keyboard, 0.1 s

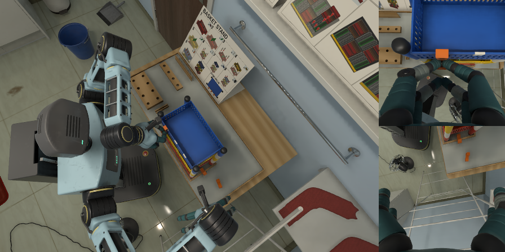R 86 729 -69, 0 100 0, 93 0 36, 112, tips 19 -86 119, 19 86 119, -19 87 118, -19 -86 119. L -81 741 203, 42 87 27, 55 0 -84, 0, tips 18 8 130, 19 -8 130, -19 -5 130, -19 6 130. Base. Camera 1066, 4 95 31, 100 -4 0

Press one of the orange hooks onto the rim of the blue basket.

L> d1 w1 j1
